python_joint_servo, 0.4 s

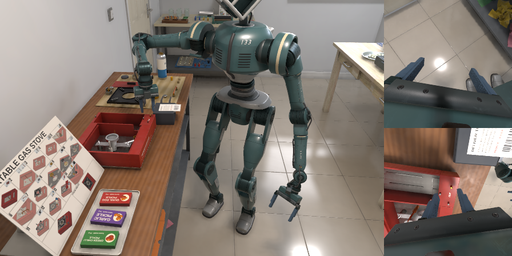R joints 74 73 -85 119 80 -83 -2, 378 -319 933, 1 -1 -100, -75 67 -1, 43. L joints -11 18 -1 34 -63 25 -123, 224 370 468, 51 -17 -84, -35 -94 -2, 110. Torso joints 433. Base. Camera 1325 553 1618, -71 -46 -53, -54 84 -1
right.servo_j([1.292, 1.270, -1.483, 2.076, 1.400, -1.456, -0.029])
right.gripper.move(0.043)
left.servo_j([-0.188, 0.320, -0.019, 0.597, -1.107, 0.435, -2.142])
left.gripper.move(0.110)
torso.move(0.433)
base.move(0.000, 0.000, 0.000)

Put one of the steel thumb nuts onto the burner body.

right.servo_j([1.277, 1.322, -1.481, 2.161, 1.399, -1.451, -0.034])
